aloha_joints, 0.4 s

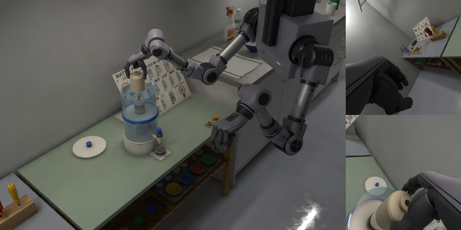R joints 46 -6 86 -26 -100 27, 637 -288 429, 0 0 -100, 82 -58 0, 64, tips 15 8 125, 24 86 126, 5 87 125, -12 42 56, -28 40 51. L joints 17 15 133 0 -98 0, 495 361 437, 25 26 -93, -97 -1 -26, 24, tips 15 -27 124, 22 -67 126, 5 -66 125, -11 -40 66, -27 -38 59. Torso joints 561. Base. Camera 945 1213 1245, -25 -78 -57, -95 33 -3
[0.296, 0.259, 2.321, -0.003, -1.707, -0.003, 0.25, 0.015, -0.027, 0.124, 0.022, -0.067, 0.126, 0.005, -0.066, 0.125, -0.011, -0.040, 0.066, -0.027, -0.038, 0.059, 0.797, -0.103, 1.497, -0.459, -1.738, 0.464, 0.67, 0.015, 0.008, 0.125, 0.024, 0.086, 0.126, 0.005, 0.087, 0.125, -0.012, 0.042, 0.056, -0.028, 0.040, 0.051, 0.561, 0.000, 0.000, 0.000]

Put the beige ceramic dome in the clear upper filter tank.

[0.297, 0.259, 2.320, -0.002, -1.707, -0.002, 0.26, 0.015, -0.027, 0.124, 0.022, -0.067, 0.126, 0.005, -0.066, 0.125, -0.011, -0.041, 0.066, -0.027, -0.038, 0.059, 0.756, -0.107, 1.482, -0.460, -1.684, 0.488, 0.51, 0.019, 0.042, 0.119, 0.023, 0.070, 0.125, 0.005, 0.068, 0.122, -0.012, 0.043, 0.056, -0.028, 0.040, 0.051, 0.561, 0.000, 0.000, 0.000]
